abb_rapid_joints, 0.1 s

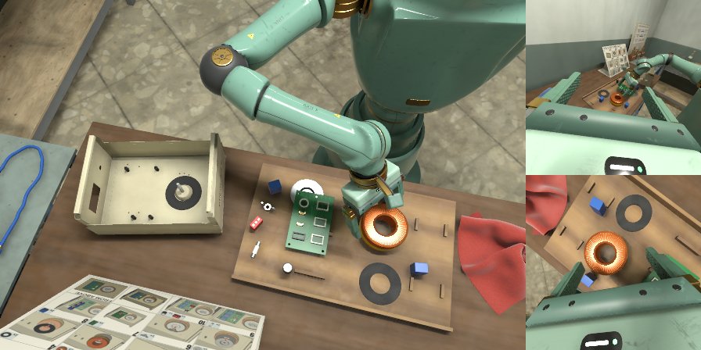R joints 98 48 -95 119 -126 72 12, 497 -129 109, 33 31 -89, 67 -74 -1, 110. L joints 45 40 23 129 -107 101 -38, 404 242 404, 49 -86 -13, -87 -48 -6, 110. Torso joints 302. Camera 755 -316 892, -39 -8 -92, -9 99 -4
T_ROB_R: MoveAbsJ [98.5,48.3,-95.1,118.6,-126.4,72.4,12.4], vmax, fine, tool0;
T_ROB_R: g_MoveTo 110.0;
T_ROB_L: MoveAbsJ [45.1,40.5,23.2,129.2,-106.8,100.9,-38.2], vmax, fine, tool0;
T_ROB_L: g_MoveTo 110.0;
Set_torso [302.4];

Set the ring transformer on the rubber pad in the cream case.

T_ROB_R: MoveAbsJ [96.0,43.8,-95.2,116.3,-128.5,70.2,13.5], vmax, fine, tool0;
T_ROB_L: MoveAbsJ [45.1,40.4,23.1,129.3,-106.8,100.8,-38.1], vmax, fine, tool0;
